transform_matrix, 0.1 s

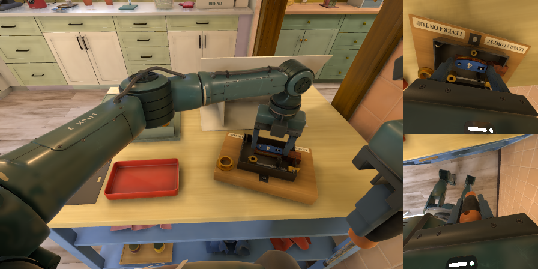R 258 -119 267, -1 -1 -100, 42 -91 0, 33. L 536 -26 78, 0 0 -100, 4 -100 0, 78. Base. Head 19 42. Camera 108 28 472, 70 25 -67, 33 -94 0
right matrix: 0.906 0.424 -0.011 0.258 0.424 -0.906 -0.008 -0.119 -0.013 0.002 -1.000 0.267; gripper: 0.033
left matrix: 0.999 0.036 0.004 0.536 0.036 -0.999 0.002 -0.026 0.004 -0.002 -1.000 0.078; gripper: 0.078
base: 0.000 0.000 0.000
head: 0.340 0.733

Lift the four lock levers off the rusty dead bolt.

right matrix: 0.906 0.424 -0.011 0.258 0.424 -0.906 -0.008 -0.119 -0.013 0.002 -1.000 0.268; gripper: 0.000
left matrix: 0.999 0.036 0.004 0.536 0.036 -0.999 0.002 -0.026 0.004 -0.002 -1.000 0.073
head: 0.338 0.732
